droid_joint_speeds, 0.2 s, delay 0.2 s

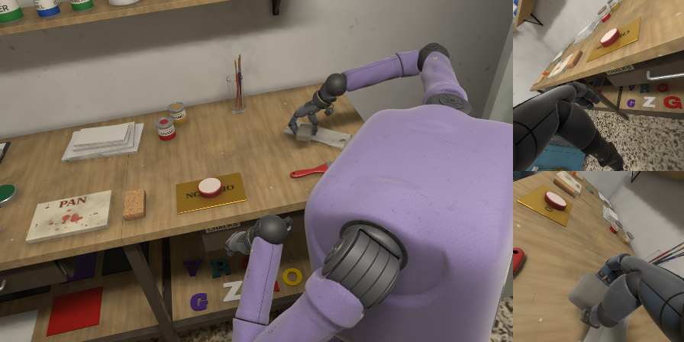R joints 105 74 -109 114 67 -45 33, 508 -346 79, 1 0 -100, 96 28 1, 45, tips 17 8 106, 26 69 107, 7 69 107. L joints 34 37 -48 139 15 -103 60, 399 163 24, 0 0 -100, -100 0 0, 83, tips 17 11 104, 26 -92 107, 7 -92 107. Torso joints 316. Camera -59 661 881, 48 -60 -64, -82 -56 -9

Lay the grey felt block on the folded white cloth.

[-0.09, 0.20, 0.05, -0.22, 0.02, 0.05, -0.03, 0.63, 0.000, 0.000, 0.000, 0.000, 0.000, 0.000, 0.000, 0.000, 0.000, 0.00, 0.00, 0.00, 0.00, 0.00, 0.00, 0.00, 0.00, 0.000, 0.000, 0.000, 0.000, 0.000, 0.000, 0.000, 0.000, 0.000, 0.000]
